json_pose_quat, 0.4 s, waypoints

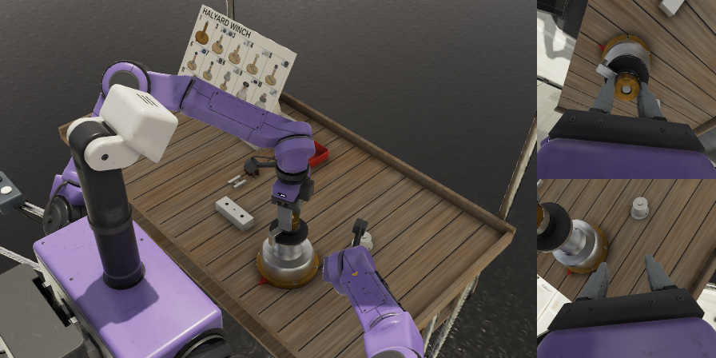R 469 -133 105, 46 43 -77, 68 -73 0, 63. L 453 23 159, 0 0 -100, 92 40 0, 40. Base. Camera -183 -618 1070, 50 56 -66, 75 -66 1
{"right": {"position": [0.469, -0.133, 0.105], "rotation": [0.123, -0.877, -0.344, -0.313], "gripper": 0.063}, "left": {"position": [0.453, 0.023, 0.159], "rotation": [0.001, -0.549, -0.836, 0.001], "gripper": 0.040}, "base": [0.000, 0.000, 0.000]}

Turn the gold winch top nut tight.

{"right": {"position": [0.469, -0.132, 0.105]}, "left": {"rotation": [0.001, -0.844, -0.537, 0.000], "gripper": 0.000}}
